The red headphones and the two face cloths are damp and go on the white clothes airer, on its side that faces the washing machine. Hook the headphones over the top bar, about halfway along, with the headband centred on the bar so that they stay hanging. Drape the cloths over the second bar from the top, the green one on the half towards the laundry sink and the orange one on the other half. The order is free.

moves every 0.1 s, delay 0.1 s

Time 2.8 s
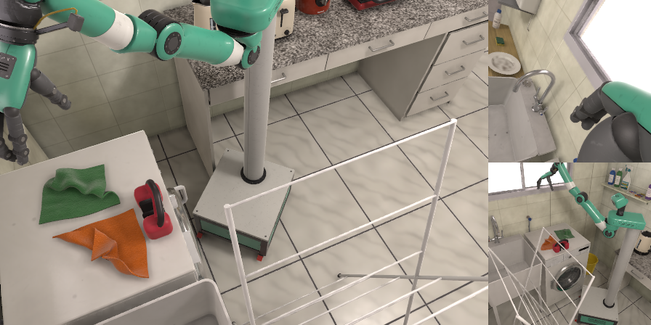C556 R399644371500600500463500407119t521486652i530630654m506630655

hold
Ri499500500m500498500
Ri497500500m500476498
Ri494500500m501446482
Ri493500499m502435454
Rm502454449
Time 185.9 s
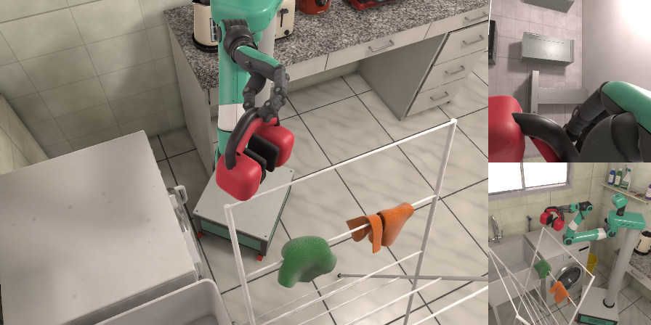C556 R510653390483521404582449474016t522538653i534572654m508577654

R536493505501480503500i497487495
R536496504502480502500
R535498504503481502500
R536499505503481502500
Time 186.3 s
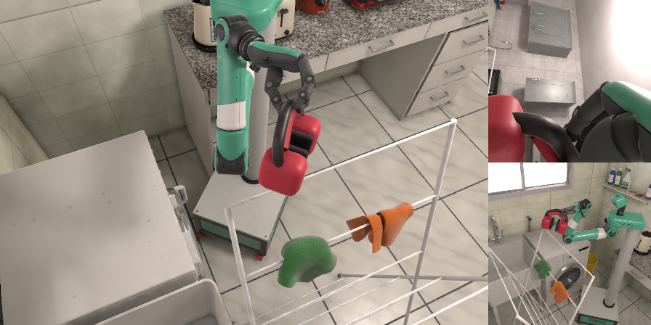C556 R527650392509523403589454498016t522538653i534573654m508577654

R535501505503481502500
R535503505503481502500
R535505505504481502500
R534506505504481502500
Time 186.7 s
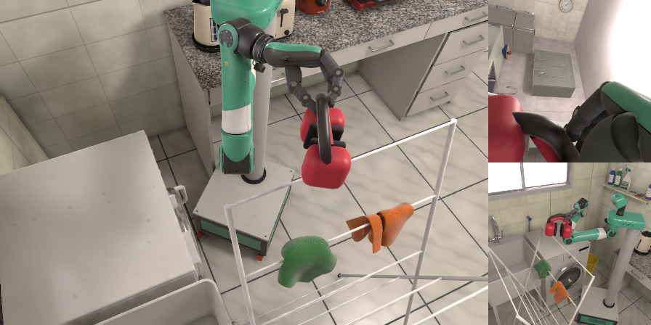C556 R544651395535527410588458521016t522538653i534573654m508577654

R534507505504481502500
R534508505504482502500
R534509505504482502500
R531508505503483502500
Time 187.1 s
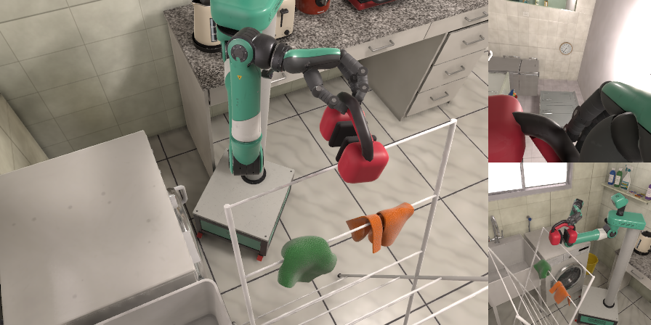C556 R561655399557533425581459543016t522538653i534573654m508577654

R526508504503486502500
R518506503502490502500
R511503502501494501500
R505501501501497500500t501531489i498486495
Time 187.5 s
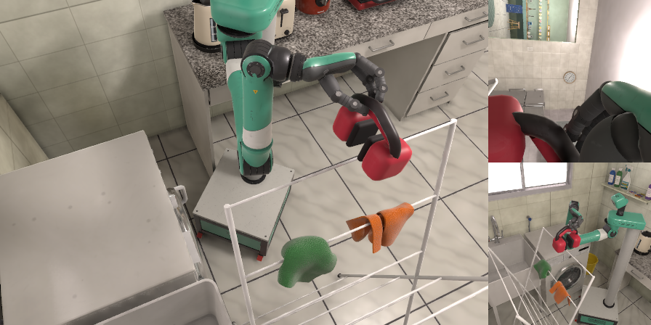C556 R570658401567537436574460554016t522538653i534573654m508577654

hold
hold
hold
R500505500500501500500
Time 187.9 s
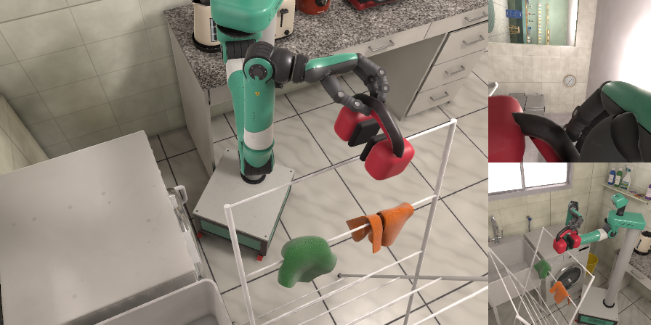C556 R570658401567538436574459554016t522538653i534573654m508577654

R499511500501502501500
R498517499501502501500
R498523499500502501500
R497528499500502501500
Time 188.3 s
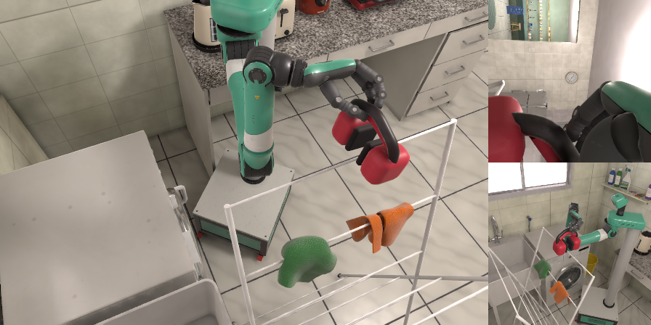C556 R569666400565539435576460552016t522538653i534573654m508577654

R497530499500501501500
R495531498500500502500
R496531498
R496531498500500501500
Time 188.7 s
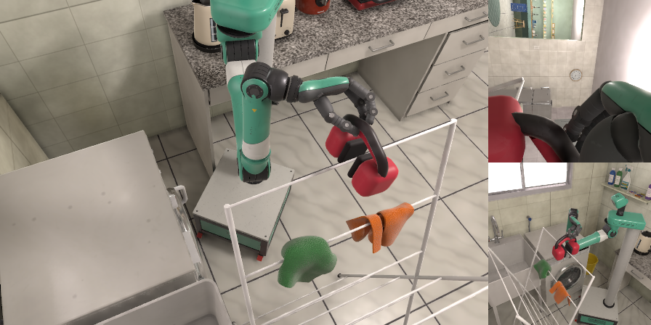C556 R568679400564540434577461551016t522538653i534573654m508577654

R495530498500500501500
R495526498
R496522498500500501500
R497518499
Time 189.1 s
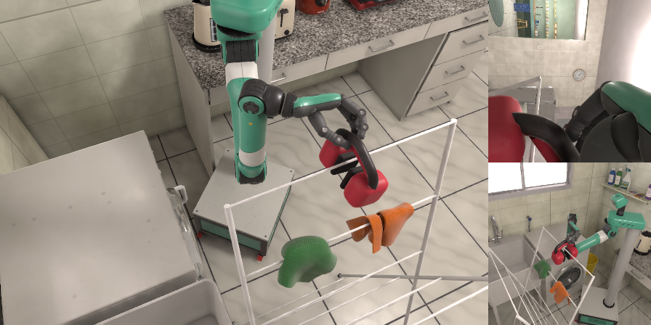C556 R566691399563540434577462551016t522538653i534573654m508577654

R498515499500500501500
R498514499
R497514499500500501500
R497512499
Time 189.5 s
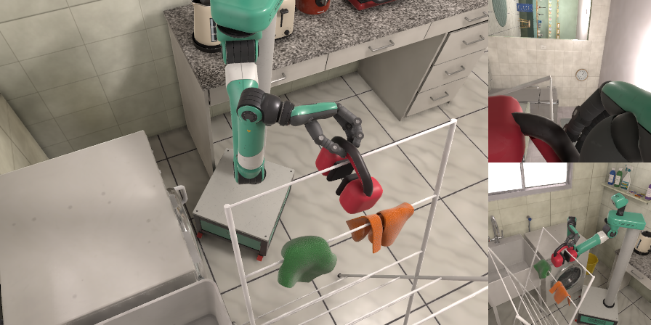C556 R564698398563541434578463551016t522538653i534573654m508577654

R498510500
R499505500
hold
hold
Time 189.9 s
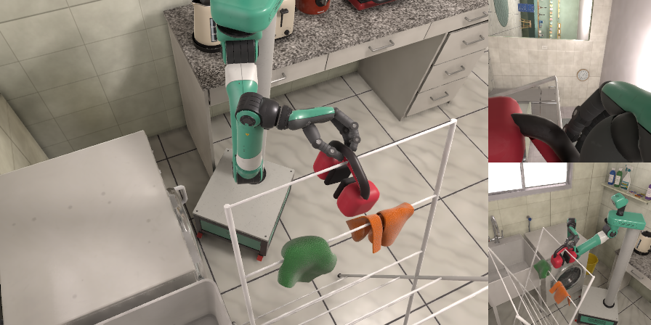C556 R564701398563541434578464551016t521538653i534573654m508577654

Rt500516496i499493498m500492497
Rt501500500i500499500m500499500
Rt500499500i500501500m500501500
Rt500499500i500502500m500501500
Rt500499500i500502500m500502500
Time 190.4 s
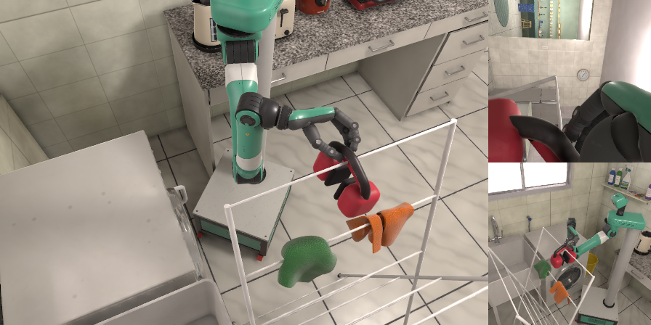C556 R564701398563541434578464551020t521536654i534574655m508578654

Rt500498500i500503500m500502500
Rt500493500i500511500m500509500
Rt500490500i500513500m500511500
Rt500493500m501508500
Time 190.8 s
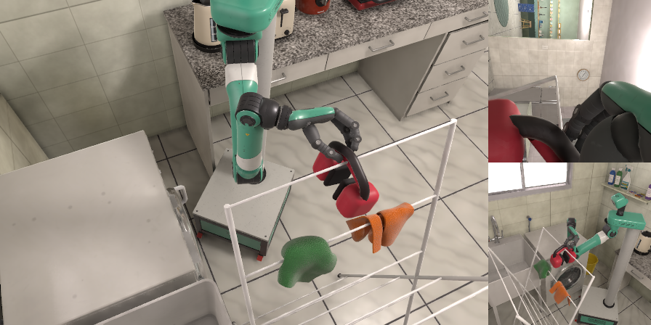C556 R564701398563541434578464551032t521531654i534582655m508585654

Rt500498500m501502500
R500500500
hold
R498499502t500496500i500504500m500504500
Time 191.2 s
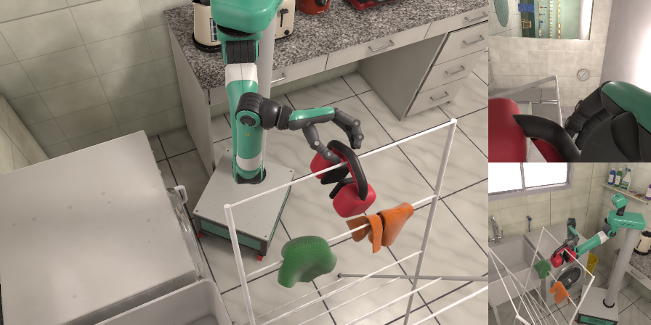C556 R564701398563541434578464551042t521527654i534589655m509589654

R494496506499499500500
R490493512499498500500
R486490517500497500500
R483488521500494500500
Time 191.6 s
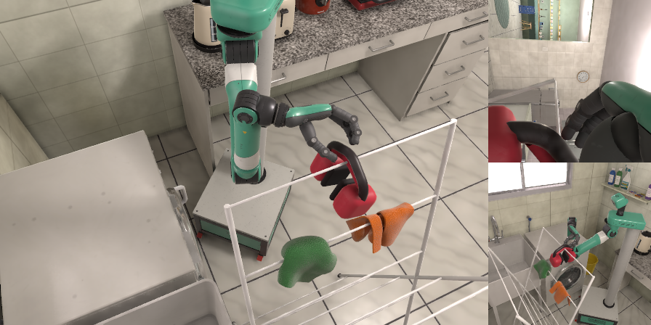C556 R561699402564541435577464553049t521523654i534593655m509593654

R482487523500492500500
R481487526501490501500
R480486529500487501500
R483487525500488500500
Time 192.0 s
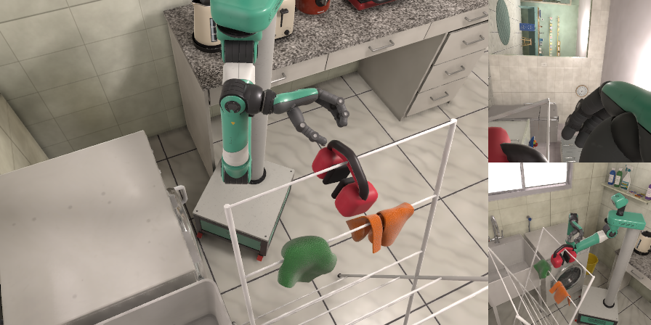C556 R553693413572541443570464562050t521523654i534593655m509593654

R489491517501491500500
R495496509501495500500
R498498503
R500499501500499500500
